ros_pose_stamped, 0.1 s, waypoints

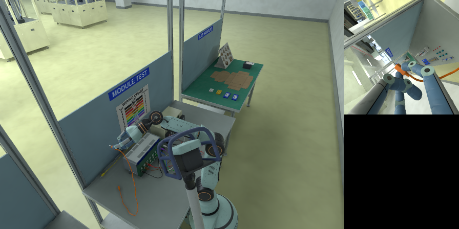R 371 269 600, 48 79 -38, -85 31 -43, 18, tips 0 28 100, 12 1 143, -10 0 143. Base. Camera -235 744 1350, 40 -69 -61, -87 -49 -1
pose: {position: {x: 0.3706, y: 0.2691, z: 0.6001}, orientation: {x: -0.568, y: 0.604, z: 0.150, w: 0.538}}
gripper: {position: 0.0178}
thumb: {thumb_x: 0.0000, thumb_y: 0.0284, thumb_z: 0.1004}
index: {index_x: 0.0120, index_y: 0.0008, index_z: 0.1434}
middle: {middle_x: -0.0103, middle_y: -0.0002, middle_z: 0.1427}
base: {forward: 0.0000, left: 0.0000, turn_left: 0.000}

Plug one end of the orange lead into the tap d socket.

pose: {position: {x: 0.3701, y: 0.2471, z: 0.5762}, orientation: {x: -0.582, y: 0.617, z: 0.123, w: 0.516}}
gripper: {position: 0.0029}
thumb: {thumb_x: 0.0000, thumb_y: 0.0283, thumb_z: 0.1005}
index: {index_x: -0.0043, index_y: -0.0007, index_z: 0.1349}
middle: {middle_x: 0.0063, middle_y: -0.0010, middle_z: 0.1341}
base: {forward: 0.0001, left: 0.0002, turn_left: 0.000}
